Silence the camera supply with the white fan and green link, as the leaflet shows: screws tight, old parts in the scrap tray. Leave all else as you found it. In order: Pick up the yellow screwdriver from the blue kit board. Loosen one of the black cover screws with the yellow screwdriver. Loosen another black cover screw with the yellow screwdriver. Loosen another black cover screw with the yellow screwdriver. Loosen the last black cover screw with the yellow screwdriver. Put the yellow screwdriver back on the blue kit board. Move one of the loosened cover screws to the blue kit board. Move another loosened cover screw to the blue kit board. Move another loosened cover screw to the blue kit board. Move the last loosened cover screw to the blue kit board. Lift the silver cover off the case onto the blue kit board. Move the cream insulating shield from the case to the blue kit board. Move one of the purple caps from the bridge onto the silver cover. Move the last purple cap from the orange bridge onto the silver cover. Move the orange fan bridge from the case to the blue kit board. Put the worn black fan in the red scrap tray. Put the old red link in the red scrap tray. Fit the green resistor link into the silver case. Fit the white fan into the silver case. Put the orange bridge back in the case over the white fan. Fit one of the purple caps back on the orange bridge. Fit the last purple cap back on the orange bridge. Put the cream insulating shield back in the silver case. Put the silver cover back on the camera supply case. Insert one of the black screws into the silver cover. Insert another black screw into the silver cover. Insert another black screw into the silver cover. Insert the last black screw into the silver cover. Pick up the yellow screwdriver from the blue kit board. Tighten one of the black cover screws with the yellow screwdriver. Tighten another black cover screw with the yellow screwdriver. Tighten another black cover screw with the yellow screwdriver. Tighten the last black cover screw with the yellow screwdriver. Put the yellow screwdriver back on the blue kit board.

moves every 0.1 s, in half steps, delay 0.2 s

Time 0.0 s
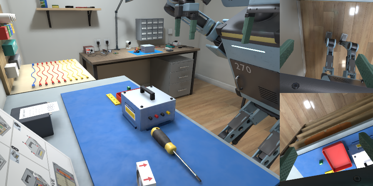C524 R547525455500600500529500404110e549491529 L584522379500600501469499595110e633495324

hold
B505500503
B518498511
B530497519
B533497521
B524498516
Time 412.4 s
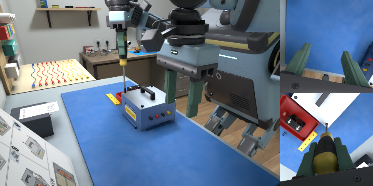C524 R486532407502600499477499403028e490501480 L520546333500600500451500587055e594503314

R498510500500618500500e508480512
R500510498502618500500e511478506
R498510498502620500500e510482504
R498510500500618498500e510480504
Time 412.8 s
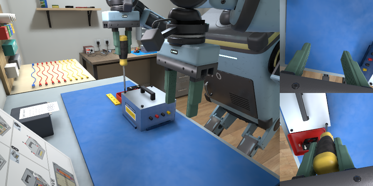C524 R485532407500600497410499457028e492497482 L520546333500600500451500587055e594503314

R498510500500618500500e512478504
R500510500500618500500e514476500
R500510500500618500500
R498510500500620498500
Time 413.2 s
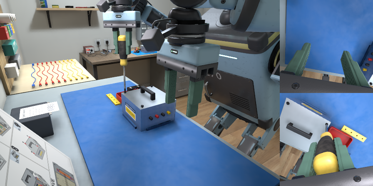C524 R485532407498600497410500543028e494492483 L520546333500600500451500587055e594503314

R498510500500620498500
R500510498502618500500e519474493
R500510498502618500500e522472491
R500510500500618500500e522474491
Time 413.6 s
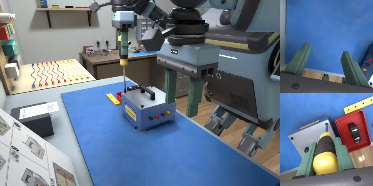C524 R485532407497600498478501598028e498487483 L520546333500600500451500587055e594503314

R500510500500618500500
R500510500500612500500
R500502500500570500500e517482493
R500494500500516500500
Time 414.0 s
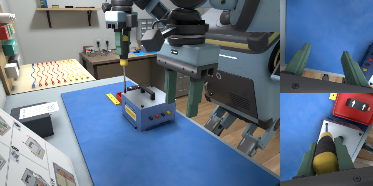C524 R485532407497600501562501579028e503481481 L520546333500600500451500587055e594503314

R500492500500456500500e498502500
R500492500500408500500e485514504
R498498500500386500500e479522505
R498500498500382500500
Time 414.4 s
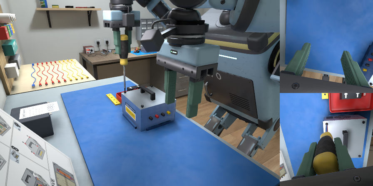C524 R485531407497600501573501568028e505479481 L520546333500600500451500587055e594503314

R500500498500384500500
R500498500500384500500
R500500500500384500500e481522503
R500500500500384500500
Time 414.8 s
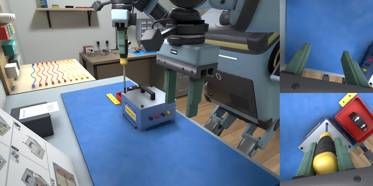C524 R485530407497600499494501600028e500485482 L520546333500600500451500587055e594503314

R502500498500382500500
R502502500502382498500
R500500500500384500500e487522496
R500500500500384500500
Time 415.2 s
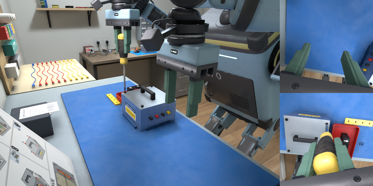C524 R485531407498600497418500558028e495490483 L520546333500600500451500587055e594503314

R502500500500382500500
R500500500500382500500e491518492
R500500500500384500500
R500498500500384500500
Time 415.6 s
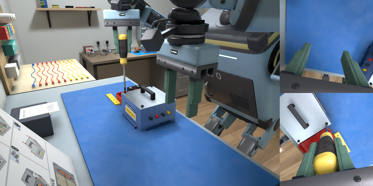C524 R485531407500600497404499473028e492496482 L520546333500600500451500587055e594503314

R500500500500382498500
R500500500500382500500e494516489
R500500500500384500500
R502500502500382500500
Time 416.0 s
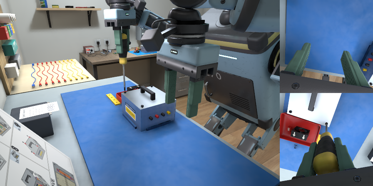C524 R485530407502600499461499408028e490500480 L520546333500600500451500587055e594503314

R502500502502382500500
R500500500500392500500e499506492
R500500498500432500500
hold
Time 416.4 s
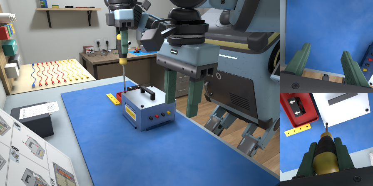C524 R485531407502600501548500412028e489504478 L520546333500600500451500587055e594503314

hold
R498500502500500500500
hold
R500500500
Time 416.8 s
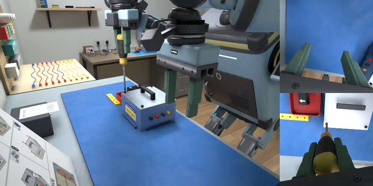C524 R486531407501600502572500430028e489504477 L520546333500600500451500587055e594503314

hold
R502510500
R500518500500508500500e499500508
R500514500500550500500e501492508
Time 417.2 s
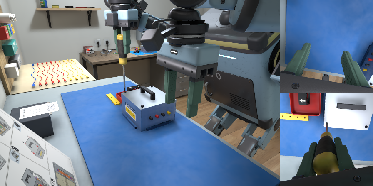C524 R485531407501600502572500430028e489504477 L520546333500600500451500587055e594503314

R500510498500594500500e503490509
R498510498500612500500e503490509
R498510498500618498500e504488513
R498510498500618500500e504486511
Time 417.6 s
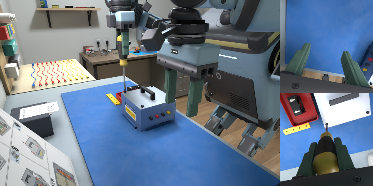C524 R486532407501600500532500405028e490502479 L520546333500600500451500587055e594503314

R500510498500618500500e504486511
R498510500500620500500e506484511
R498510500500620500500e509480510
R498510500500618500500e507482505
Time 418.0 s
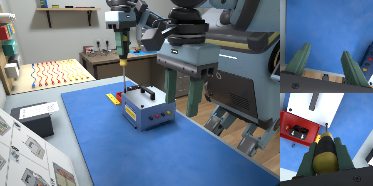C524 R486532407501600498446499416028e491499481 L520546333500600500451500587055e594503314

R498510500500618500500e508482503
R498510500500618498500e510480502
R498510500500618498500e512478502
R500510500502618500500e514476500
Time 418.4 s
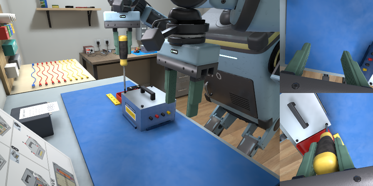C524 R485532407500600497401499489028e493494483 L520546333500600500451500587055e594503314

R500510500502618500500e516476499
R500510500500618500500e516476499
R500510500500620498500e517476495
R500510500500620498500e518476491
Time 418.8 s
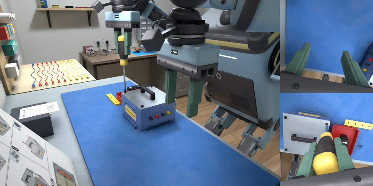C524 R485532407497600497429500571028e496489483 L520546333500600500451500587055e594503314

R500510500500618500500e520476491
R500510500500618500500e522476491
R500510500500618498500e522476488
R500510500500618498500
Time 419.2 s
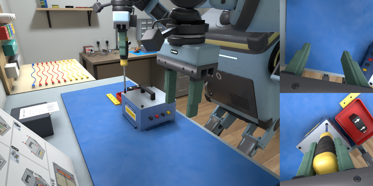C524 R485532407496600499511501599028e501483483 L520546333500600500451500587055e594503314

R500510498500610500500
R500502498500570500500
R500494500500518498500e496504499
R500492500500456498500
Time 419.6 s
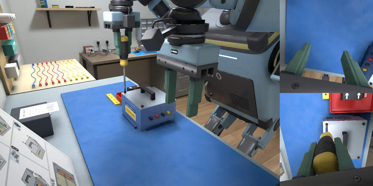C524 R485532407497600501580501560028e506478480 L520546333500600500451500587055e594503314

R498494500500406500500
R500498500500386500500
R500498500500384500500
R500498498500384500500
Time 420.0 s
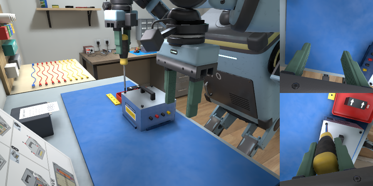C524 R485531407497600501548501588028e503480481 L520546333500600500451500587055e594503314

R500500498500384500500
R500500498500384498500
R500500500500382498500e483524503
R500500500500382500500
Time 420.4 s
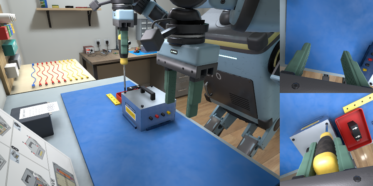C524 R485531407497600499472500596028e498487482 L520546333500600500451500587055e594503314

R502500500500384500500
R502500500500384500500
R500500500500382500500e488522498
R500500500500382498500
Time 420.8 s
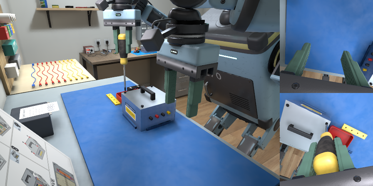C524 R485531407499600497404499528028e494492482 L520546333500600500451500587055e594503314

R500500500500384498500
R500500500500384500500e491518492
R500500500500382500500
R502500500500382500500
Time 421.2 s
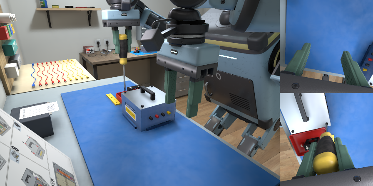C524 R485531407501600498418500443028e492498481 L520546333500600500451500587055e594503314

R500502500500384500500e495516491
R500500500500384500500
R500498502500382500500
R500498502500382500500
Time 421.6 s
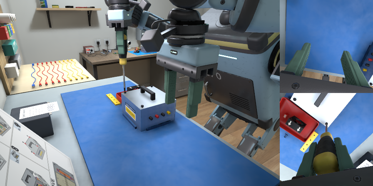C524 R485531407502600499493500400028e490502480 L520546333500600500451500587055e594503314

R500500500502392500500e497512491
R500500500502432500500
R500500500500476500500
hold
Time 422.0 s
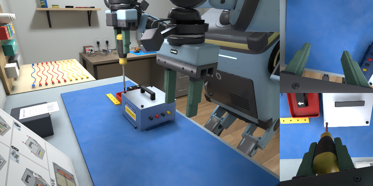C524 R485531407501600502568501427028e489505477 L520546333500600500451500587055e594503314

hold
R502510500500500500500e501494504
R502518500500506500500e500494510
R500512500500540500500
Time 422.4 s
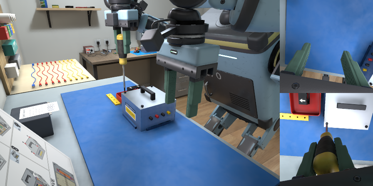C524 R485531407501600501572500430028e489505477 L520546333500600500451500587055e594503314

R500510498500576500500
R498512498500592498500
R498512498500596498500
R498512498500596500500e505486509
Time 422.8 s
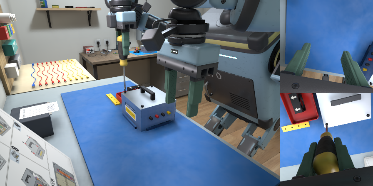C524 R486532407501600500541500409028e489503479 L520546333500600500451500587055e594503314

R500512498500596500500
R498512500500596500500
R498512500500596498500
R498512500500596498500
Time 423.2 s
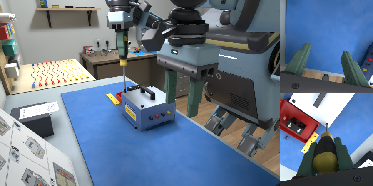C524 R486532407501600499470499405028e490500480 L520546333500600500451500587055e594503314

R498512498500596500500e507484507
R498512498502596500500e509482508
R498512498502596498500e507486505
R498512500500596498500e507484505
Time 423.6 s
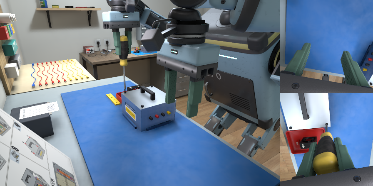C524 R486532407500600497414499448028e492497482 L520546333500600500451500587055e594503314

R500512500500590500500
R500510500500556500500
hold
R498510500502504498500
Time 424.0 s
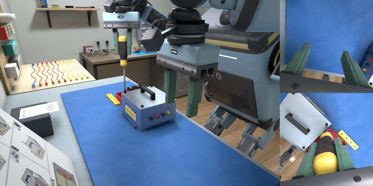C524 R485532407499600497401499512028e494493483 L520546333500600500451500587055e594503314

hold
R500510500
R500510500500508500500
R500510500500544500500
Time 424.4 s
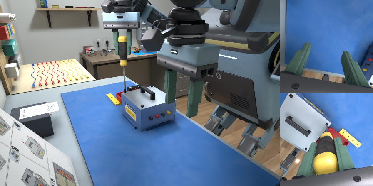C524 R485532407499600497401499516028e494493483 L520546333500600500451500587055e594503314

R498510500500580498500
R498510500500598498500e512480498
R500510500500596498500
R500510500502560500500
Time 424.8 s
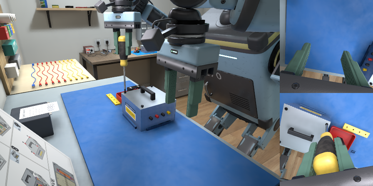C524 R485532407498600497415500553028e495491483 L520546333500600500451500587055e594503314

R500510498502524500500
hold
hold
R498510500500544498500e492512499
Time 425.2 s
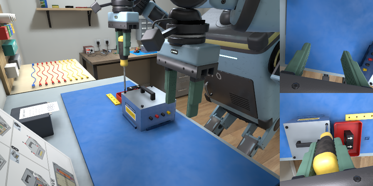C524 R485532407497600498439500579028e497488483 L520546333500600500451500587055e594503314

R498510500500580498500
R500510500500560498500
R500510500500524500500
hold
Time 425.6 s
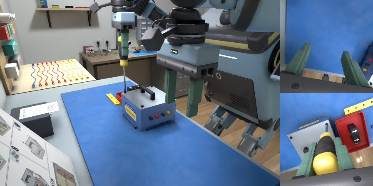C524 R485532407497600499469500595028e497488483 L520546333500600500451500587055e594503314

hold
R500510500500548498500e494510497
R500510500500584498500e497506495
R500510500500562498500
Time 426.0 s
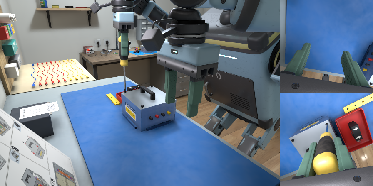C524 R485532407496600499477500597028e497488483 L520546333500600500451500587055e594503314

hold
hold
hold
R500510500500498498500
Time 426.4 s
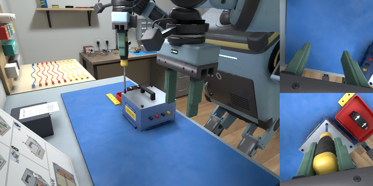C524 R485532407496600499510501600028e497488482 L520546333500600500451500587055e594503314

R500506500500490498500
R500496500500490498500
R500484498
R500482498
hold
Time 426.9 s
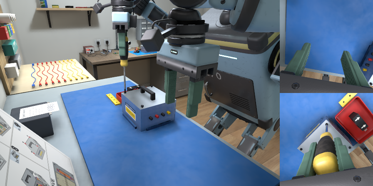C524 R485532407497600499505501600028e497488483 L520546333500600500451500587055e594503314

hold
hold
R502494502500456500500
R506488503500414500500
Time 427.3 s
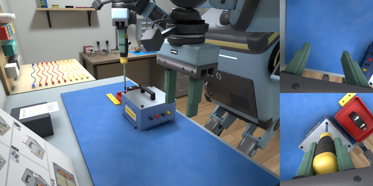C524 R485530407497600499505501600028e497488482 L520546333500600500451500587055e594503314

R508488503500400500500
R511490506500400500500
R515492509500400500500e491512507
R519492509500398500500e492510509
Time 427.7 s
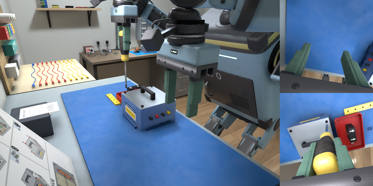C524 R487528408498600498446500584028e495490483 L520546333500600500451500587055e594503314

R522492512500398500500e492510509
R524494512500400500500
R526496515500400500500
R526496516500400500500
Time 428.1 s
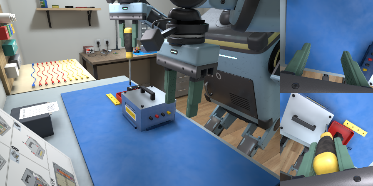C524 R491526410499600497403500523028e494493485 L520546333500600500451500587055e594503314

R528496515500398498500
R530496515502398498500e493514503
R530498517502400500500e497506506
R530498517500400500500e500496510
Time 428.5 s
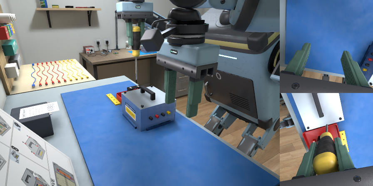C524 R497525413501600497415500448028e491497486 L520546333500600500451500587055e594503314

R530498517500400500500e499500508
R528500515500398500500e499500506
R526502515500398498500e499500504
R524500514500400498500e499502504
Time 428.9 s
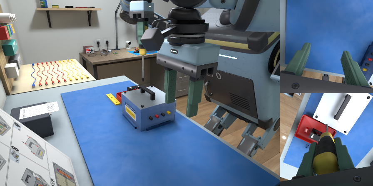C524 R504525417501600499475499403028e491498488 L520546333500600500451500587055e594503314

R520502512500400500500e501498504
R518504511500398500500e502496500
R516504511500398500500e501496504
R513506508500400500500e496508499
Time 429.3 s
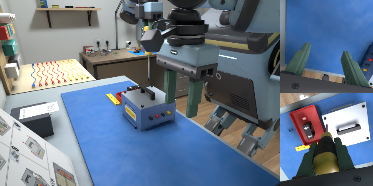C524 R509526420502600501550500413028e490498489 L520546333500600500451500587055e594503314

R507508505500400500500e498504500
R504512503502406500500e498504500
R502508500500442500500e498504498
R502502500500480500500
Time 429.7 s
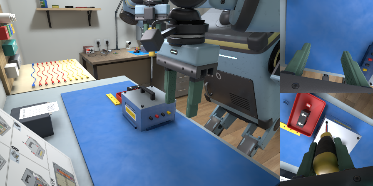C524 R511527421500600502596500472028e490499489 L520546333500600500451500587055e594503314

hold
hold
R500508500500500500500
R500518500
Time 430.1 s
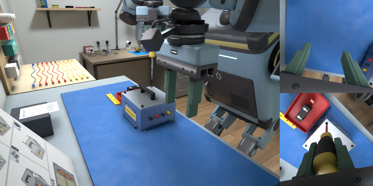C524 R511528421500600502599501489028e490499489 L520546333500600500451500587055e594503314

R500522500
R500520500500508500500
R500514500500548500500
R500510500500592500500e508482513
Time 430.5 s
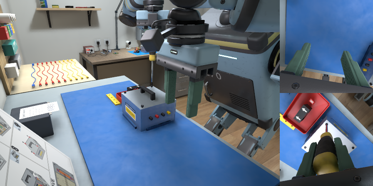C524 R511532421500600502599501488028e489501489 L520546333500600500451500587055e594503314

R500510498500612500500e511474516
R500510498500616498500e513474516
R500510498500616500500e513474516
R500510500500616500500e515472517
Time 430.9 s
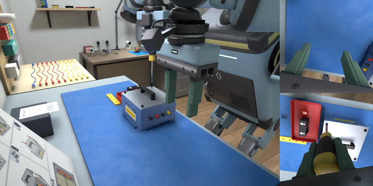C524 R512532421501600501570500429028e491497492 L520546333500600500451500587055e594503314

R498510500500616500500e515474517
R498510500500616500500e518474515
R498510500500618500500e520472514
R500510500500618500500e522468512
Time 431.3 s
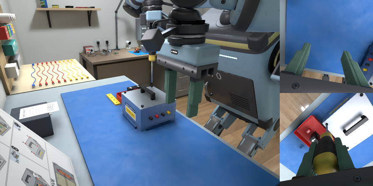C524 R512532421502600499490499400028e494491495 L520546333500600500451500587055e594503314

R500510500500616500500e523468510
R500510500500616500500e525468506
R498510498500614500500e524474504
R498510500500612498500e512486500
